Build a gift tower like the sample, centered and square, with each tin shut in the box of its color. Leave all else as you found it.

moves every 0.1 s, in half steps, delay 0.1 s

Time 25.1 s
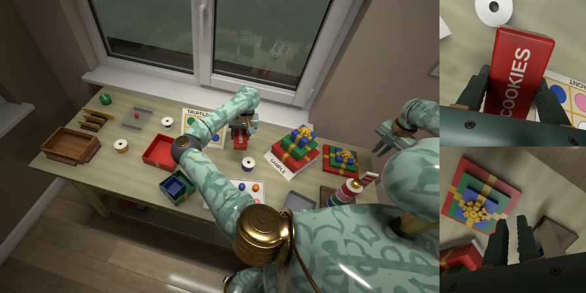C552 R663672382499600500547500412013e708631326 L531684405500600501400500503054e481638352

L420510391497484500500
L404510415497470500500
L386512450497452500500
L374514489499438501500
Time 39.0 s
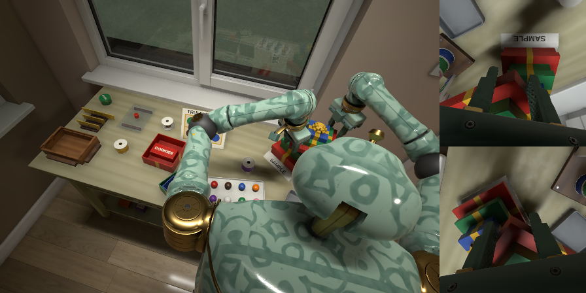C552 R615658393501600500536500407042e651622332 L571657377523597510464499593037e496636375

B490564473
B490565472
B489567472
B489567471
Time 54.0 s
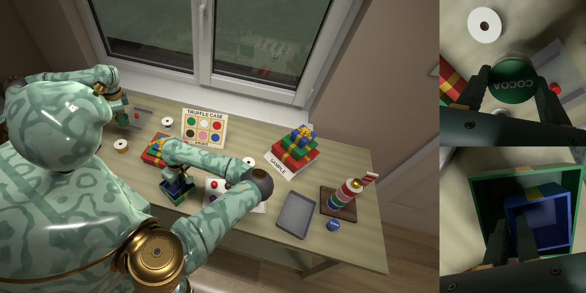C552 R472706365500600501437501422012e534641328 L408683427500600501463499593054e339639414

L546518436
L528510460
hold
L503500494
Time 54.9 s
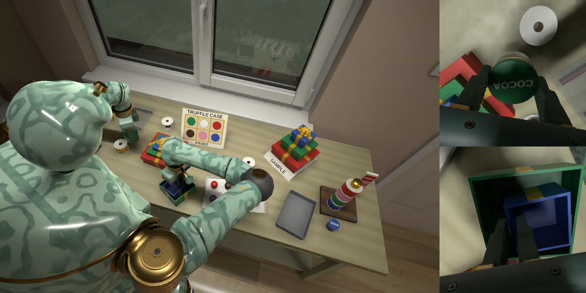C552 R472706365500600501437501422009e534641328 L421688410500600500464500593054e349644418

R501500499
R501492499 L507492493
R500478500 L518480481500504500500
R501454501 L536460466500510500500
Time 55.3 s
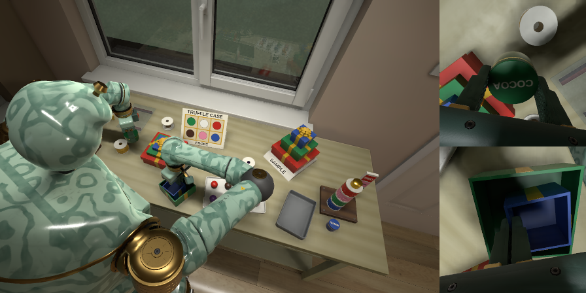C552 R472706365500600501437501422001e535640328 L421688410500600500464500593054e350644418

R506432500 L556442446500514500500
R521416504e517444491 L573444429500516500500
R545410511 L584466417499518501500
R571416519499498501500 L591490413499520501500e643500511
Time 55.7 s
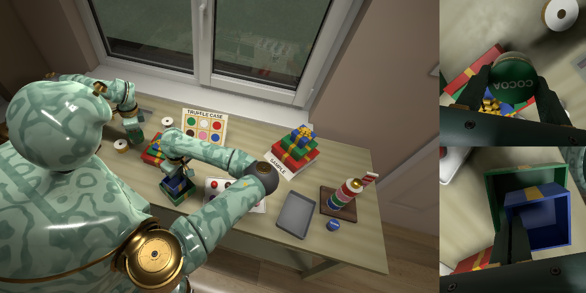C552 R474693365500600502437501422001e536631328 L432678400500600501472499596054e366640424

R589430526499494501500 L594508410500520500500e646514494
R599450527500482500500 L595522408499520499500e638526479
R602472527501468499500 L592534411499518499500e630536465
R596488524500456500500 L585546416500518497500e613550454
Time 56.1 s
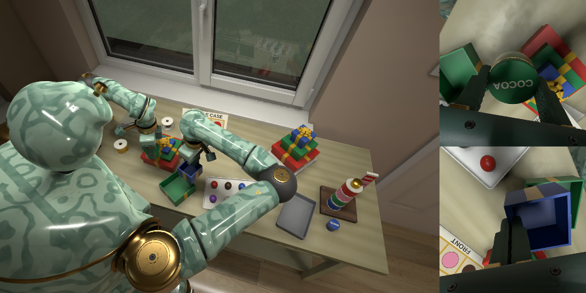C552 R491678370499600501442500418001e544623319 L452679381499600501486499599054e396641424

R587494523499448499500 L580560421500518497500e594562444
R578494520500444497500 L567560434497516497500e570564443
R572494520501446499500 L548550451497512497500
R564496518501452499500 L528532471500508497500
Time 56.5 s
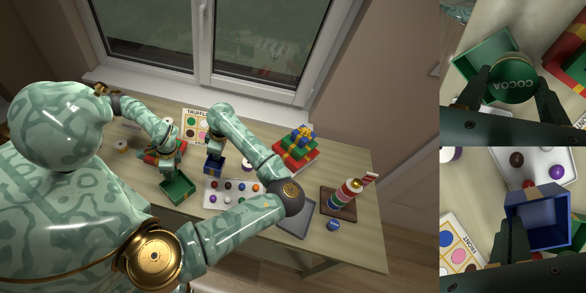C552 R510676375499600500474500403001e547627312 L468690365499600500499500600054e417651413

R548496514501462499500 L513514487
R530498507501476499500
hold
R503500500
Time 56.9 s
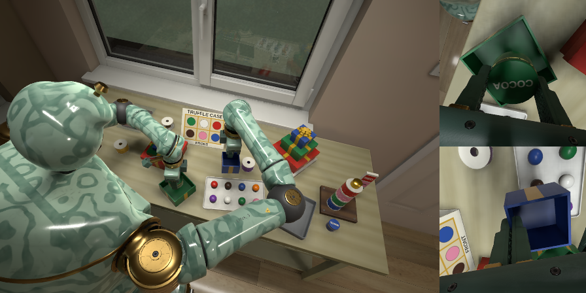C552 R521675378499600501502501400001e548630310 L472694361500600501502499600054e420655409

hold
hold
hold
L503518497500500497500
L508540494
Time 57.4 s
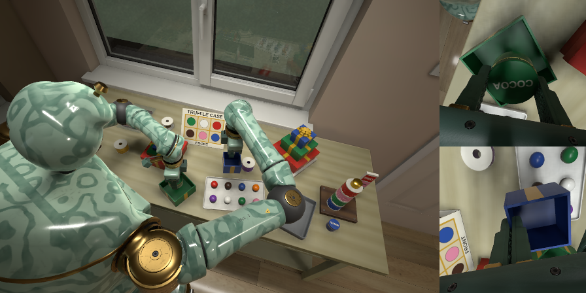C552 R522675378499600501502501400001e548630310 L472694361500600500502500600054e420655409

L507558496500500497500e486558475
L503562497e479562473
L499548499e481548479
L499530499
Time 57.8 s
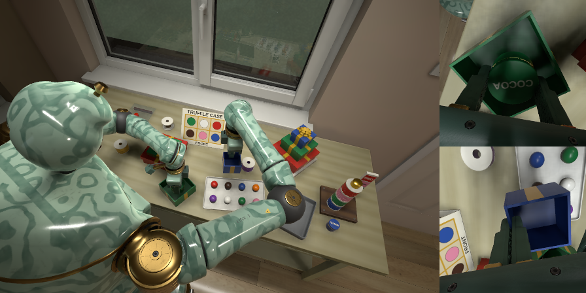C552 R522676378499600501502501400001e548630310 L473705361501600500502500600054e417666405

L499514499
hold
hold
hold
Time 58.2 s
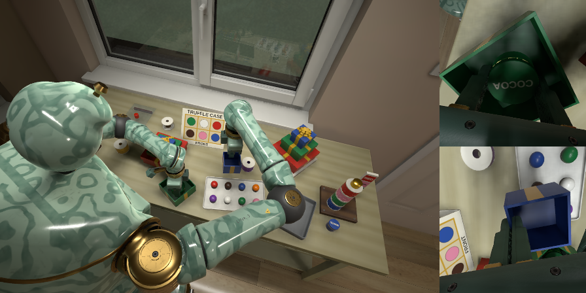C552 R522675378499600501502501400001e548630310 L473709361502600501502499600054e416669403

L499504499500500500510
L499504499500500500509
hold
L500498500
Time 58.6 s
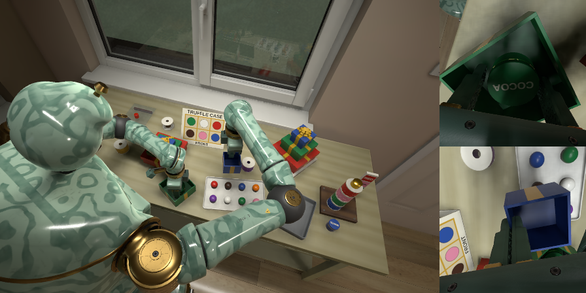C552 R522676378499600501502501400001e548630310 L473709361501600501502499600063e416669403

L500488500
L500470500
L500442500500498500500
L499414501500492500500
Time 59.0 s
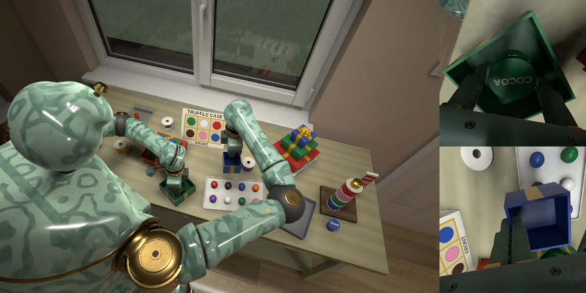C552 R522675378499600501502501400001e548630310 L473705361502600501502499600063e416667404

L490402513499480501500e516410538
L472408531499462501500e488410547
L451428556500446503525e454418556
L437450576500432503500e423432559
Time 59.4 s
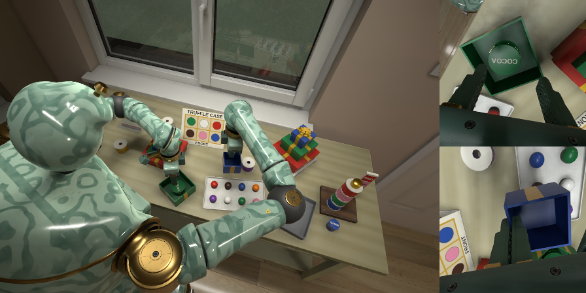C552 R522675378499600501502501400001e548630310 L470687365502600501483500599063e419650412

L436462591500424503500e403444553
L444466602500420503500e397450545
L459468608500420503500e406456531
L473476611500422503500e418466521
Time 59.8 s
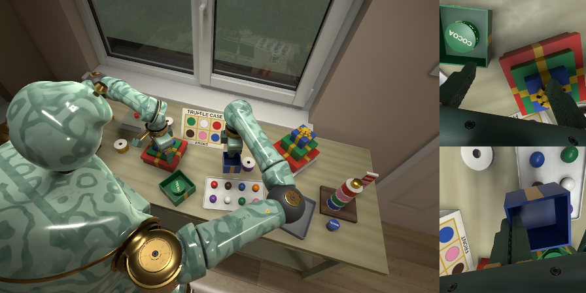C552 R522676378499600501502501400001e548630310 L458679384501600501435500576088e401638423

L484498594500432503500
L491532567501448501500
L495550540501464501500
L499552516500480500500
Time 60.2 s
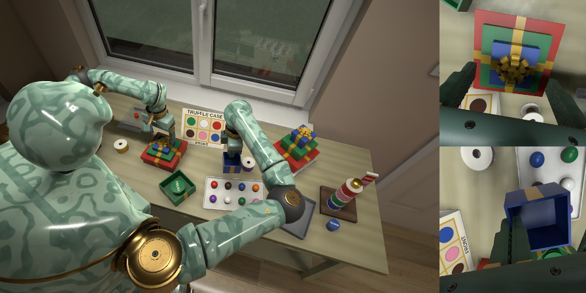C552 R522676378499600501502501400001e548630310 L454681402500600500408500540088e387634426

L499536504501492499500
L499518499
hold
hold
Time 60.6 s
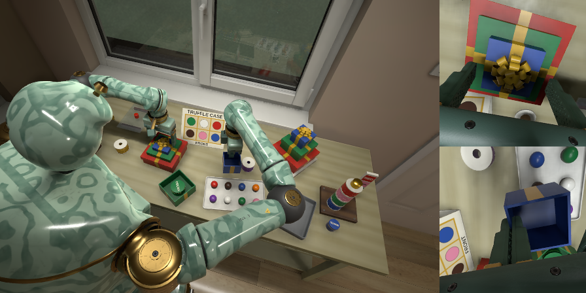C552 R522675378499600501502501400001e548630310 L454687403500600500406500534088e385639426

hold
L501512496501502499500
L503524494504504499500
L501532496e501532493
L501530499
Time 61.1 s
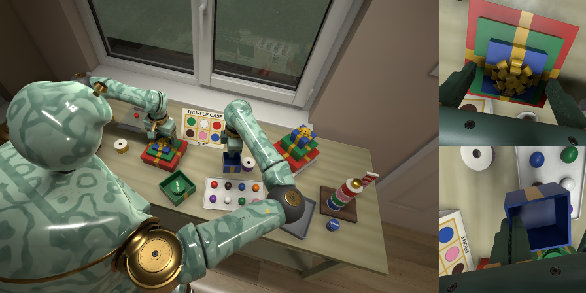C552 R522675378499600501502501400001e548630310 L455690403501600501407500536088e386641425

L499520499
hold
hold
L500498500
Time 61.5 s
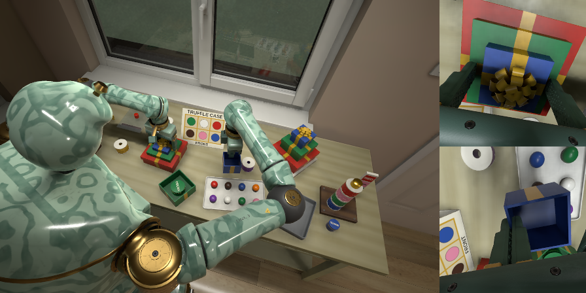C552 R522675378499600501502501400001e548630310 L455694403501600502407500536088e386645424

L500498500500500500480
hold
hold
hold
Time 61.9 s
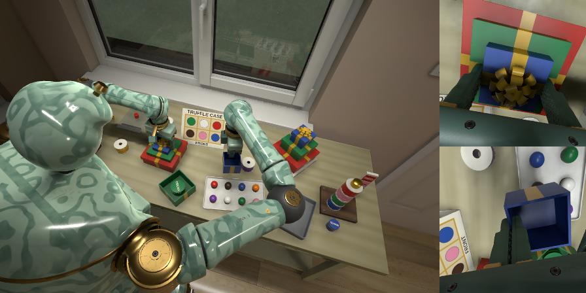C552 R522675378499600501502501400001e548630310 L455694403501600502407500536070e386645424

L500496500
L500476500
L503456500
L521446498
L547448498
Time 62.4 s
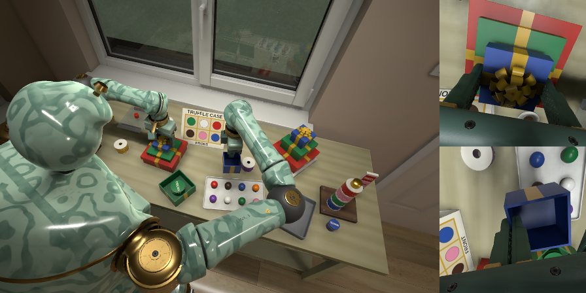C552 R522675378499600501502501400001e548630310 L456688403501600502407500536070e386642425

L581458498
L603468498
L593480496e586492478
L566486498
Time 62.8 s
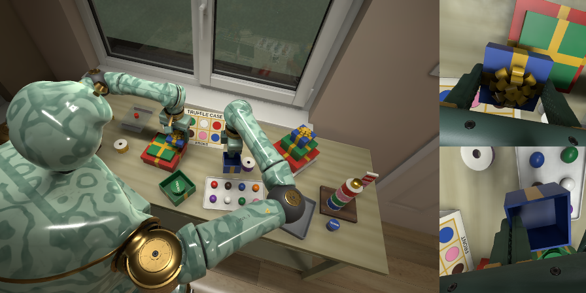C552 R522676378499600501502501400001e548630310 L473680402500600501407500536070e401635424

R497498500 L533492498
L511496500
hold
hold
B500500501
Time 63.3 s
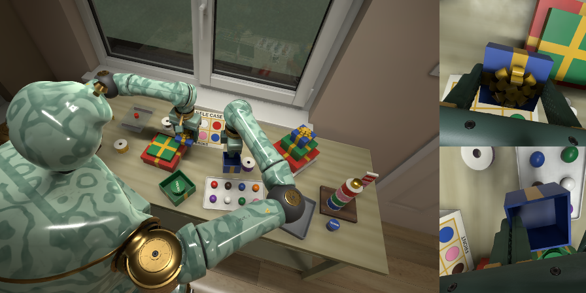C552 R521675378499600501502501400001e548630310 L479679402500600502407500536070e410634421

B497497509
B493493524
B489488542
B485483556
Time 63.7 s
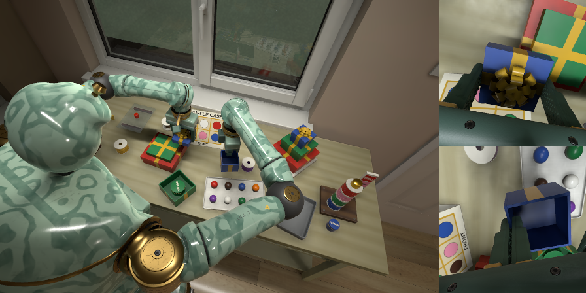C552 R519676379499600501505501400001e548630313 L476679402500600502406500533070e406634419

B482480566
B481479570
B482480568
B484482560
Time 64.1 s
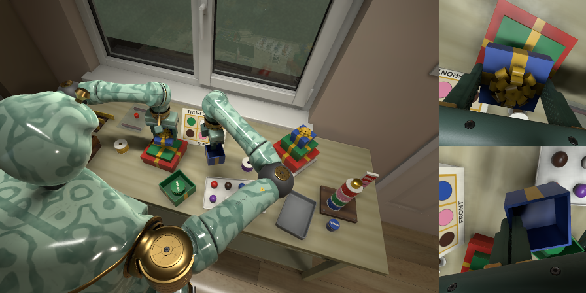C552 R502675387499600501525501403001e544630326 L455679401500600502401500513070e386634405

B487486548
B491490534
B496495515
hold
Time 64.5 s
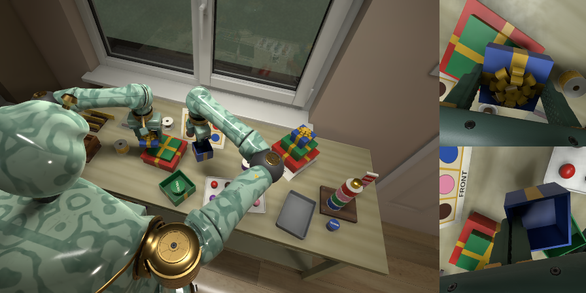C552 R491675391499600501537501407001e540630337 L443679398500600502400500501070e372634392

hold
hold
hold
hold
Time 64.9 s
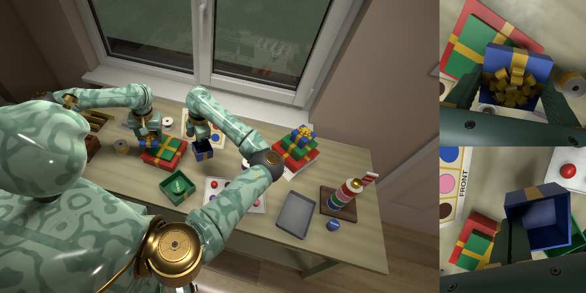C552 R491675391499600501537501407001e540630337 L443679398500600502400500501070e371634391

hold
R487500507500508500500 L479492490500512500500
R472502514500516500500 L452484478500526500500
R449504526500528500500 L418474464499544499500
R432506535501538499500 L393466454499558499500
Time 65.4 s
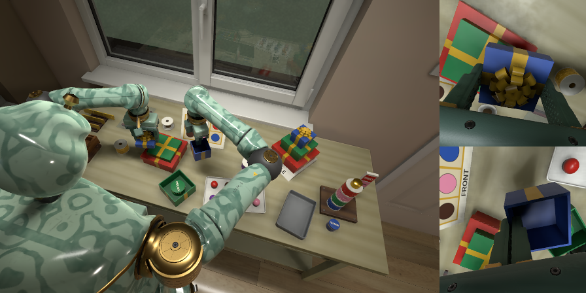C552 R490676392499600500534501406001e538630339 L441678397500600502400500507070e367634391

R418506543500548497500 L379464449499566499500e385496477
R411508548500552500500 L382464449499566501500e389496470
R409510550500554500500 L405472457499552501500e413494471
R413510549501552499500 L435480470499536501500e442494477
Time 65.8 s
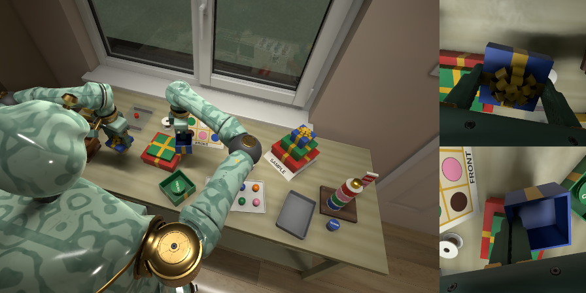C552 R473678401500600500501500400001e524628349 L416671387502600502414500551070e344633387

R427518540501544499500 L466488483497520503500
R447526529501534501500 L487494493
R472532514501520501500
R490530504501510501500
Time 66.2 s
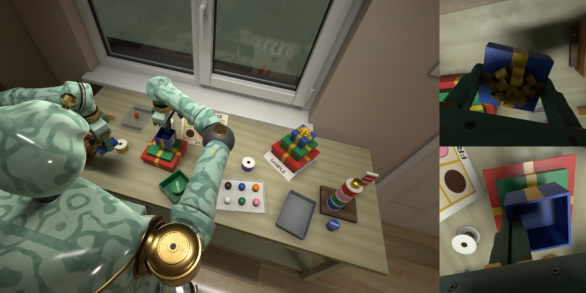C552 R458682410500600500469500405001e507627356 L407668383501600502424500565070e336632384

R499518501 L499500499
hold
hold
hold
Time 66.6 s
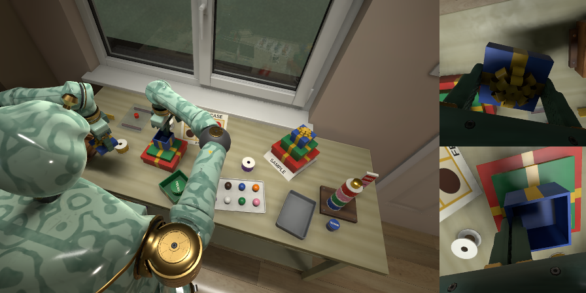C552 R457686411500600500465500406001e505630356 L407668383501600501424500565070e336632384

R496504493501500499500
R491510486503500500500
R493514487503500500500
R497514494
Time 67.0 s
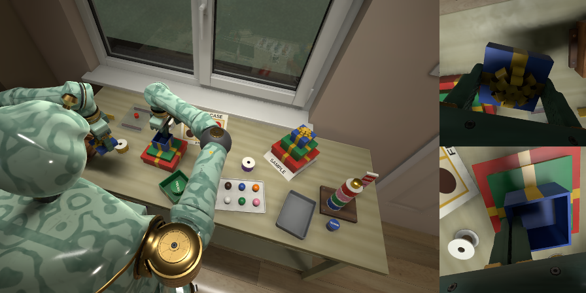C552 R455687409500600501465501406001e506630356 L407668383501600501424500565070e336632384

R499508499
hold
hold
hold
R501500499500500500512
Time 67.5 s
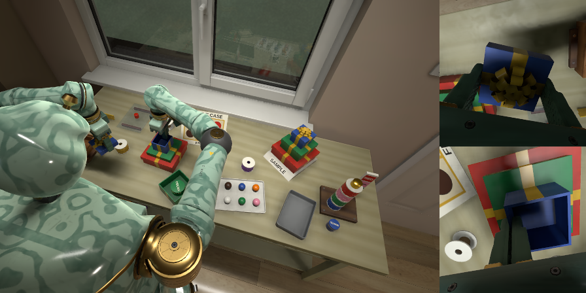C552 R455689409500600502465501406001e506632356 L407668383501600501424500565070e336632384

hold
hold
hold
R499488499
R499466499
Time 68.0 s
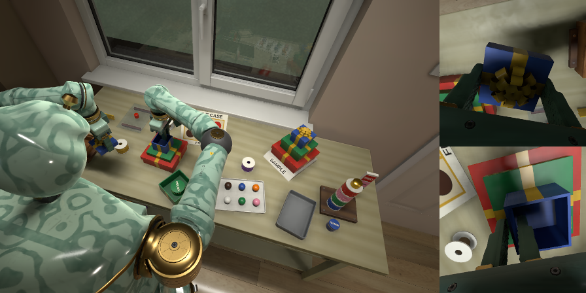C552 R455689409500600501465501406013e506632356 L407668383501600501424500565070e336632384

R503438497500504500500
R513410493500508500500
R537410483500514500540
R570436465500522500540
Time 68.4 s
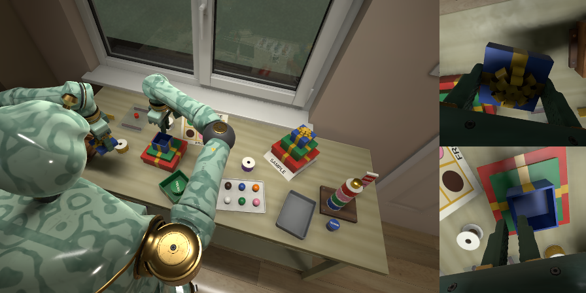C552 R457675408500600502461502408015e508624356 L407668383501600501424500565070e336632384

R600466449500530500536
R613486442497532500500
R617496441497534500500
R618500439497534500500
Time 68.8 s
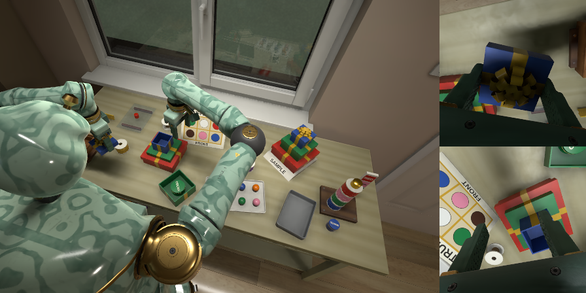C552 R477668398500600502443502418064e526617347 L407668383501600501424500565070e336632384

R621498439499534499500
R620498438497532500500
R620498438497532500500
R618498439499534499500
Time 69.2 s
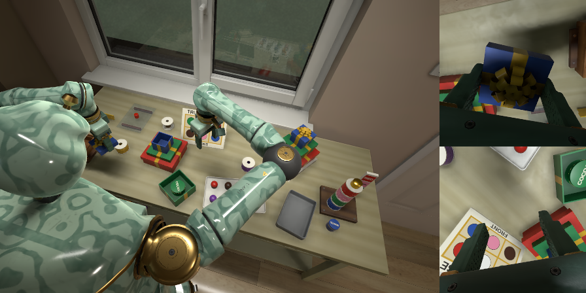C552 R502668385500600502426501433064e545616331 L407668383501600501424500565070e336632384

R620500441499534499500
R621498439499534499500
R621498439497534500500
R618498439497534500500
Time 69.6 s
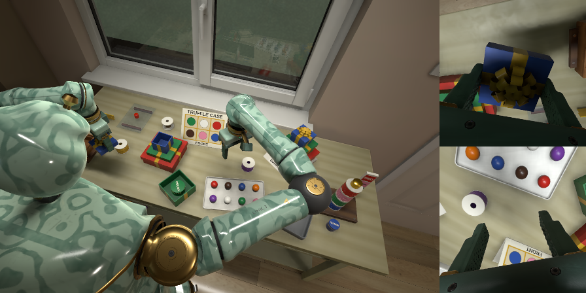C552 R526667373501600501412501453064e558616311 L407668383501600501424500565070e336632384

R618500439499532499500
R618498439500532500500
R618498439500532500500
R620498441499534499500
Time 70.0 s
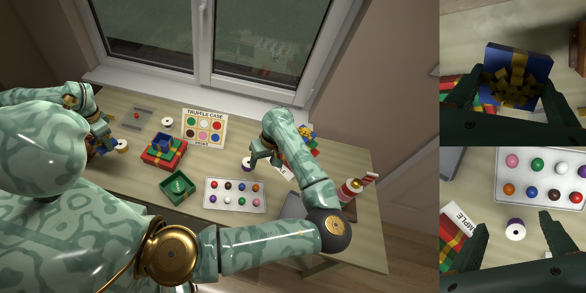C552 R551667361500600501403500475064e563619291 L407668383501600501424500565070e336632384

R620498441499534499500
R618498442499532499500
R617498441499532499500
R617498441499534499500
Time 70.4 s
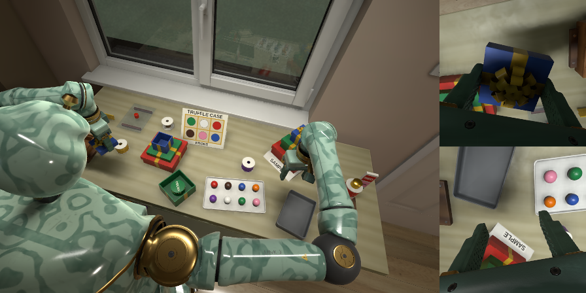C552 R575667348500600500400500498064e564622278 L407668383501600501424500565070e336632384

R615498442499534499500
R618498442500532497500
R617510444500532497500
R611530444499532499500
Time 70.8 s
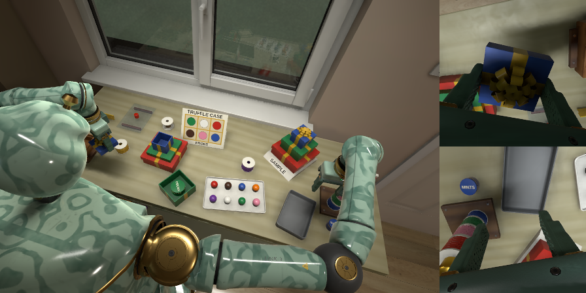C552 R600667336500600500402500522064e564623274 L407668383501600501424500565070e336632384

R593558454499530499500
R570590465500526497500
R545612480500520497500
R521620490500514497500e502518521
